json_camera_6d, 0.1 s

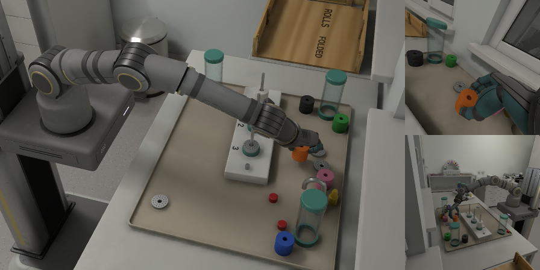R 253 33 1257, 1 40 92, 100 1 -1, 33, tips 13 16 104, 20 62 105, 5 62 105. Base. Camera 969, 0 -71 -70
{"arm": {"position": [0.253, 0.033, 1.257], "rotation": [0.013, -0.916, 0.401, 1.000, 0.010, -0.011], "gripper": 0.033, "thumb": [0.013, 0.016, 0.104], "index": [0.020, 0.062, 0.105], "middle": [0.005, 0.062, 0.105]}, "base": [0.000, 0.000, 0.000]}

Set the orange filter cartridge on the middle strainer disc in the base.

{"arm": {"position": [0.231, -0.018, 1.237], "rotation": [-0.011, -0.916, 0.401, 1.000, -0.008, 0.008], "gripper": 0.018, "thumb": [0.014, 0.032, 0.101], "index": [0.019, 0.053, 0.103], "middle": [0.005, 0.054, 0.103]}, "base": [0.000, 0.000, 0.000]}
